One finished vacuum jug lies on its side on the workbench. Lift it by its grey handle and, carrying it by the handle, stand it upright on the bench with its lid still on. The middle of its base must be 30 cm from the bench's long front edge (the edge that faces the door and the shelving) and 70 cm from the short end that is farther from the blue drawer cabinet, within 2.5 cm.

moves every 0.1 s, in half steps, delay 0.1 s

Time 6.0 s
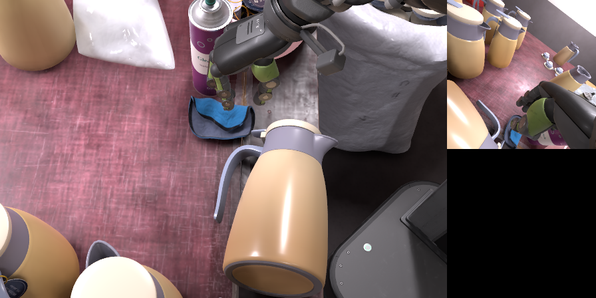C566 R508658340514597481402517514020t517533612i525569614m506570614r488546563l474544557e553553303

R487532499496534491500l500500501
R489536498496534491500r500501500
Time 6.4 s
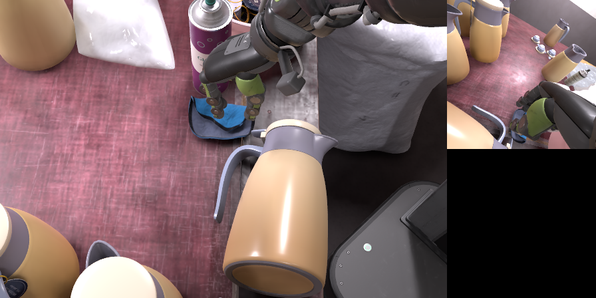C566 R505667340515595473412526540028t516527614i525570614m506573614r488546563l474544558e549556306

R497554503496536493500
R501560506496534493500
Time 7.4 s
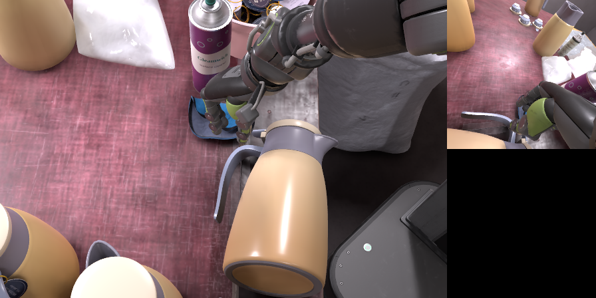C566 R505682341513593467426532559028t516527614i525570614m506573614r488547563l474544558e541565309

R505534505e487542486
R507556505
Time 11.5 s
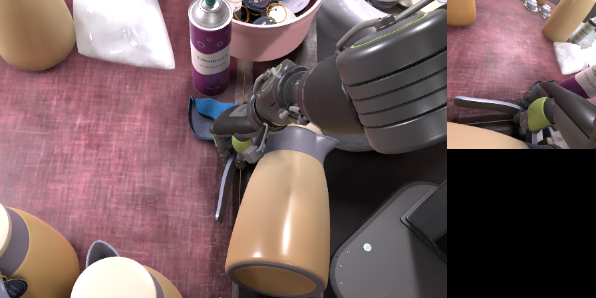C566 R508705339513593467426531559003t516540612i527559612m505560613r488548556l475545551e537588305

R502498502e474468559
Ri495480491m500482490e471466576
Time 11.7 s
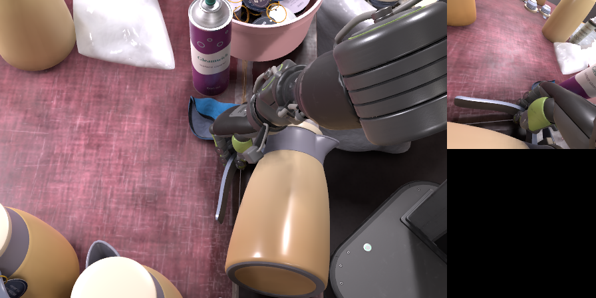C566 R508705339513593467426531559003t516540612i527559612m505560613r488548556l475545551e535585310

Re478474570
Re484478567
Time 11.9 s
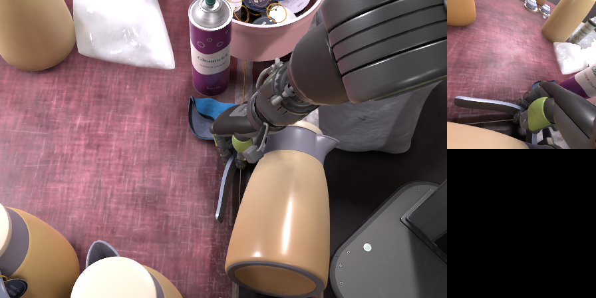C566 R508705339513593467426531559004t516540612i526559612m506560613r488548556l475545551e532582318

Re488482568
Re491486572
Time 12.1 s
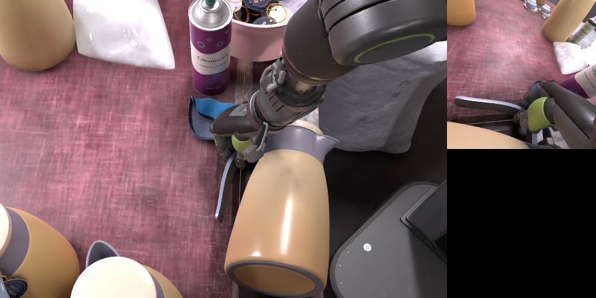C566 R508705339513593467426531560004t516540612i525559612m506560613r488548556l475545551e531580324

Re494490569
Re498492566
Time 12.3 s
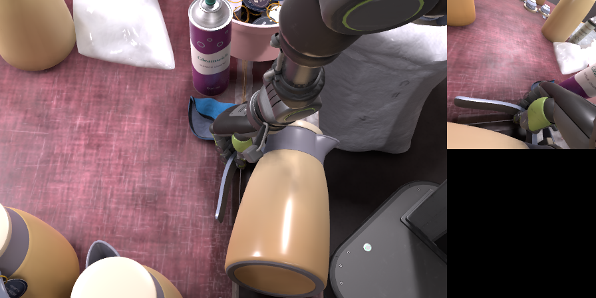C566 R508705339513593467426531560004t516540612i525559612m506560613r488548556l475545551e530579331

Re501494563
Re504498567
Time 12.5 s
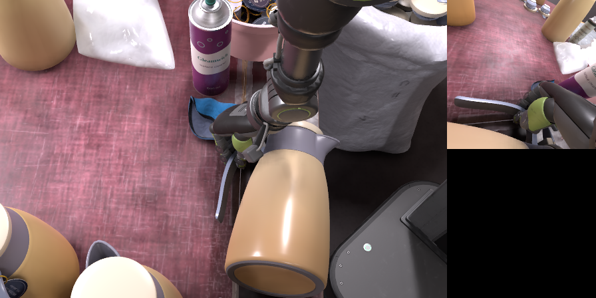C566 R508705339513593467426531560004t516540612i525559612m506560613r488548556l475545551e530578337

Re507502570
Re511504571
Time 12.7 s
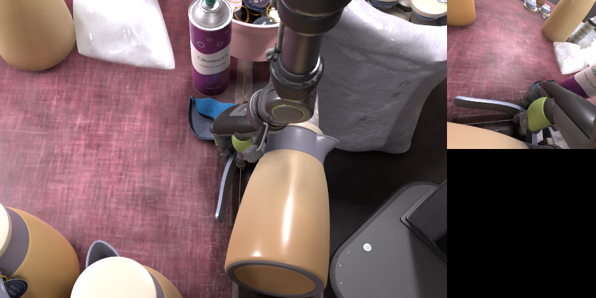C566 R508705339513593467426531560004t516540612i525559612m506560613r488548556l475545551e531578344

Re516508574
R502492500501498506500
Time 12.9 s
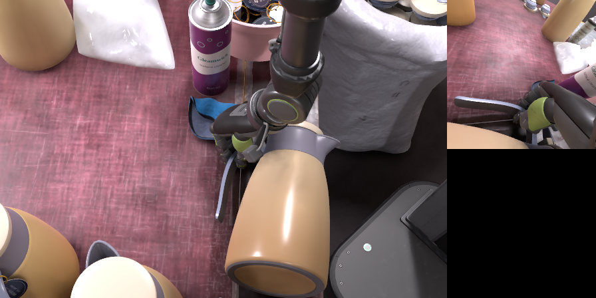C566 R508705339513593467426531560004t516540612i525559612m506560613r488548556l475545551e532579351

R502484502504498511500
R501468504506498519500
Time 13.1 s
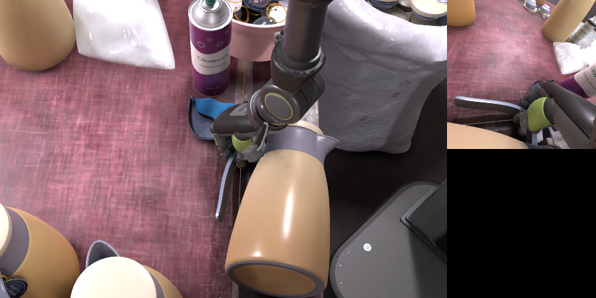C566 R508704339511594467425529559004t516540612i525559612m506560613r488548556l475545551e533579355

R497452507510498527500
R493430508513498532500
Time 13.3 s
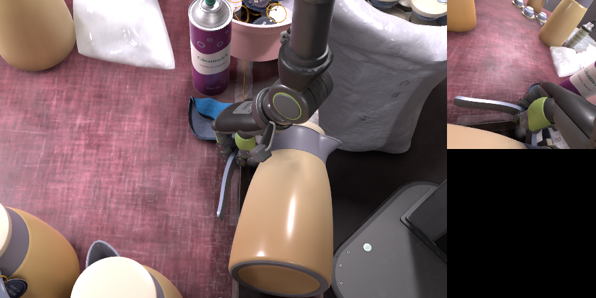C566 R508699340501596471422520560004t515539612i525558612m506560613r488548556l475545551e534577356

R492412510518498535500
R490394508520496535500
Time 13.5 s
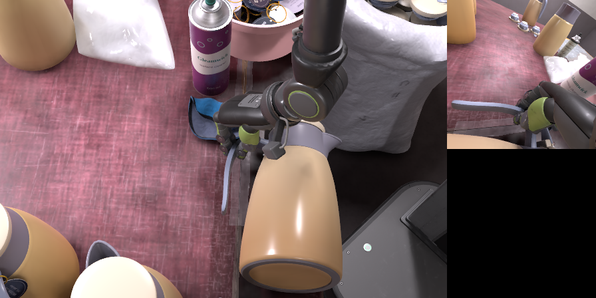C566 R507690341489597476420506560004t514538613i525556611m506560613r488548556l475545551e535571355

R489388506521496532500t511538476i497484493
R486388503525496531500
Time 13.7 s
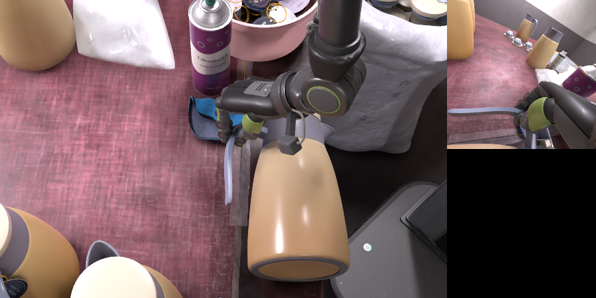C566 R505679342478596483419492559004t513538613i525555611m506560613r488548556l475545551e537564351

R485396499527496529500e523438462
R481404498528494525500e523450466
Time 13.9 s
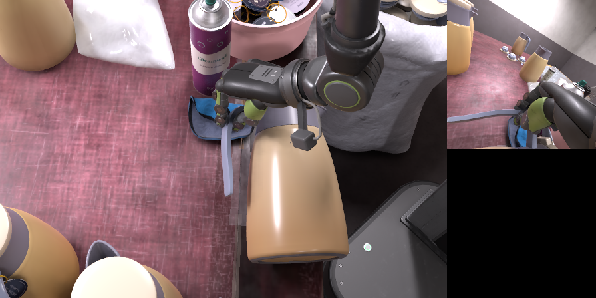C566 R504671342469595490420480557004t514537613i526554611m506560613r488548556l475545551e539557347

R481414496527494523500i496488494e522460469
R480428492529492520500e517474466
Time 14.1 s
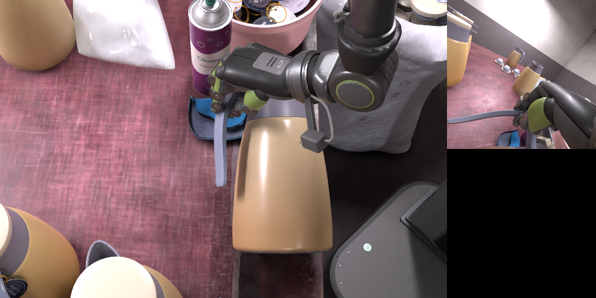C566 R501661343461592500421467552005t514536613i526554611m506560613r488548556l475545551e541553344

R479440488529492520500t511542475m499483492e508486463
R475448487530490518500e506492460
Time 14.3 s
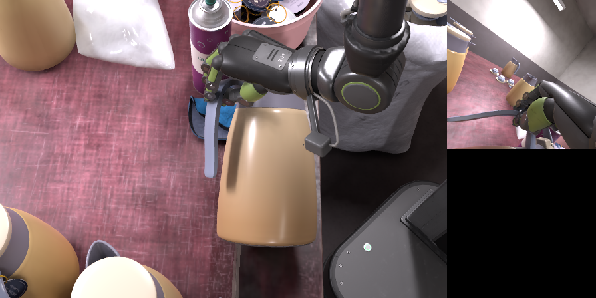C566 R498653342451587511424452544004t515536613i528553610m506559613r488548556l475545551e542552340

R474452485530488516500
R474458483532488514500
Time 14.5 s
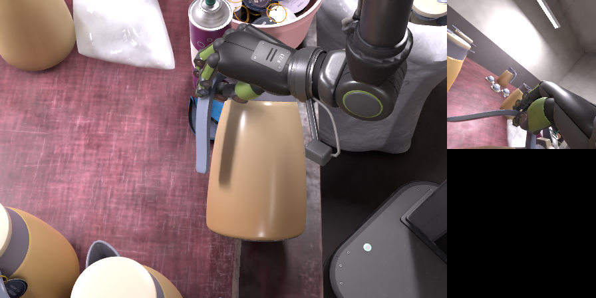C566 R495648341445581518426442534004t515536613i528553610m506559613r488548556l475545551e542551335

R475458481534486513500
R475462479533486511500
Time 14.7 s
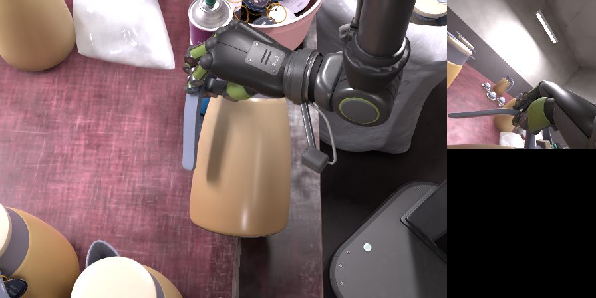C566 R493645340441577524428436526004t516536613i529553610m506558612r488548556l475545551e542551331

R475466479533484509500t511542474i494487494m500485492
R475472477533484509500
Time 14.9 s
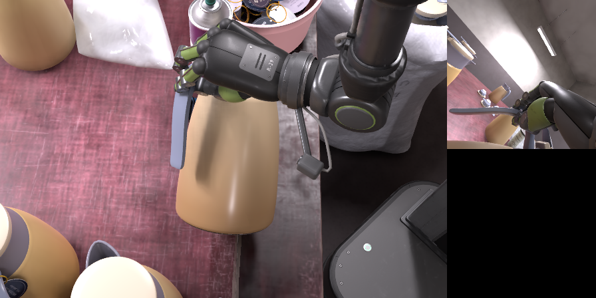C566 R489641337435569531430429511004t517536613i527554611m505558612r488548556l475545551e543552327

R477476476533482509500
R476482474532480507500
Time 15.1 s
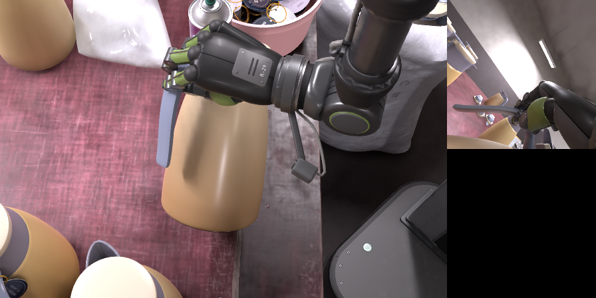C566 R486639335430563535433426498003t519537613i523557611m505556612r488548556l475545551e543553322

R478484476532480505500t507540475i499484493m501488494
R480488476532480505500
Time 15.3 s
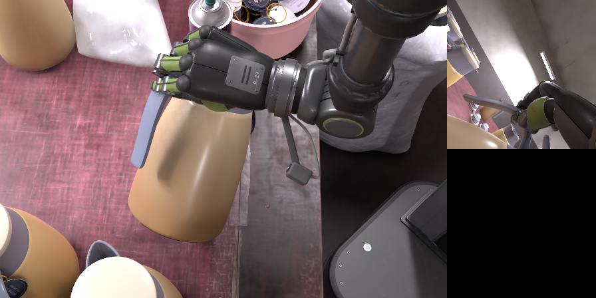C566 R483638332426556537435425484001t522538613i523558612m505554611r488548556l475545551e543555318

R480492476532478505500t502539476i499482492m501491496
R482494475530478506500
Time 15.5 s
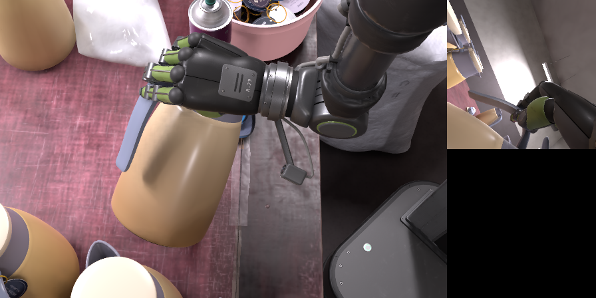C566 R481637330423552537438426474002t522539613i524558612m504554611r488548556l475545551e543557314

R482496475530476506500
R484500475531476503500t502539476i498481492m502490494
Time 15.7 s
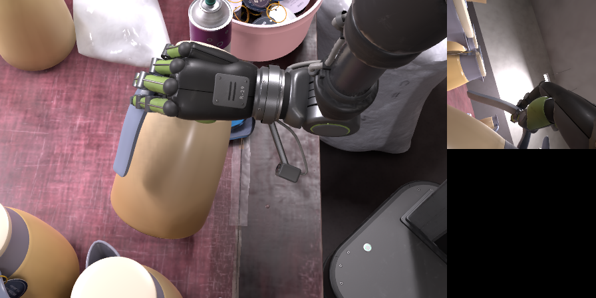C566 R478637327418544536444429458002t521538613i525558612m503554612r488548556l475545551e543559311

R487502476531474503500
R489504476529474504500
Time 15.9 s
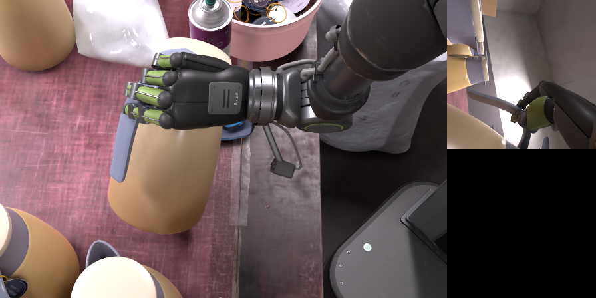C566 R476637325415540534447433448002t521538613i524559612m506555612r488548556l475545551e543562308

R489504478529474504500t501539476m498493496
R489506478529472504500
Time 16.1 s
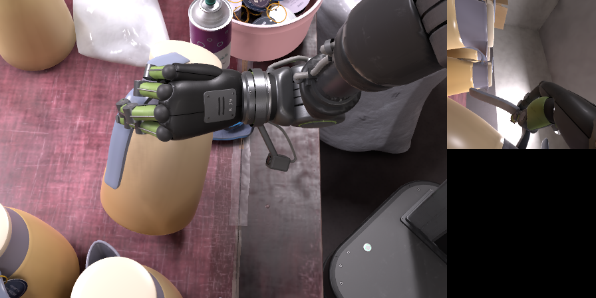C566 R474638322410534528456439434002t521538613i523558612m508555612r488548556l475545551e543565305

R493508477527470502500
R493510479527470502500t499539476
